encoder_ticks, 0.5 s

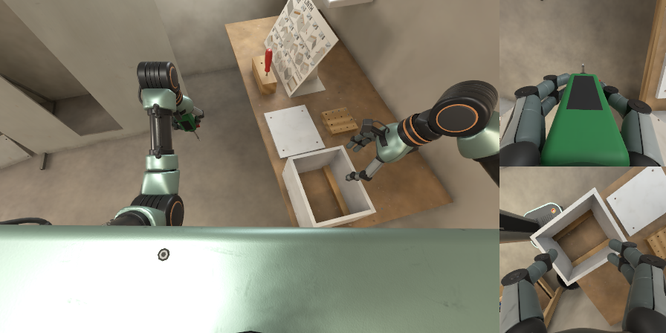R joints -3 60 136 76 -94 61, 359 -268 289, 8 30 -95, 95 -30 -2, 76, tips 0 -47 145, 12 46 146, -12 46 147. L joints 21 -5 99 -5 -109 100, 547 212 196, 19 0 -98, 19 -98 4, 35, tips 0 27 145, 12 -25 146, -12 -25 146. Torso joints 794. Base. Camera 115 -1 773, 42 0 -91, 1 -100 0
2018,2727,3594,2912,976,2738,76,0,-47,145,12,46,146,-12,46,147,2283,1996,3178,1996,812,3189,35,0,27,145,12,-25,146,-12,-25,146,794,0,0,2048

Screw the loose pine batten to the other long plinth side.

2006,2705,3587,2903,975,2707,76,0,-47,145,12,47,146,-12,46,147,2225,2011,3229,2070,849,3189,20,0,-15,122,12,11,129,-12,10,129,794,0,0,2048
